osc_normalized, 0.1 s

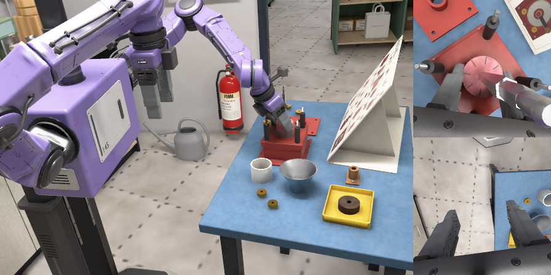R 340 -152 368, 0 0 -100, 0 100 0, 66. L 555 250 107, 38 27 -89, 60 -80 1, 50. Base. Camera 634 -855 710, -24 83 -50, 97 22 -11

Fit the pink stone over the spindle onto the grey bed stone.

[0.000, 0.000, 0.000, 0.000, 0.000, 0.000, -0.40, 0.000, 0.000, 0.000, 0.000, 0.000, 0.000, -0.40, 0.000, 0.000, 0.000]
